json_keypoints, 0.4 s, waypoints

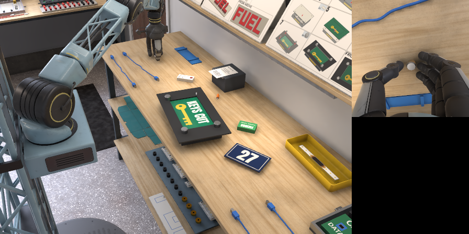R 648 699 24, 0 1 -100, 13 99 1, 34, tips 0 -30 176, 30 28 178, 0 28 178, -30 28 178. Camera 98 -1019 869, 29 77 -57, 93 -37 -2
{"arm": {"points": [648.3, 697.7, 144.0, 644.5, 671.8, 23.8, 651.3, 725.4, 24.2], "thumb": [0.0, -29.6, 175.7], "index": [30.3, 27.5, 177.6], "middle": [0.0, 27.7, 178.0], "ring": [-30.3, 27.7, 178.5]}}

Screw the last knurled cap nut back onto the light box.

{"arm": {"points": [648.5, 697.6, 144.1, 645.6, 678.2, 23.9, 650.7, 718.8, 24.2], "thumb": [0.0, -22.5, 175.7], "index": [30.3, 21.5, 177.6], "middle": [0.0, 20.3, 178.1], "ring": [-30.3, 19.7, 178.1]}}
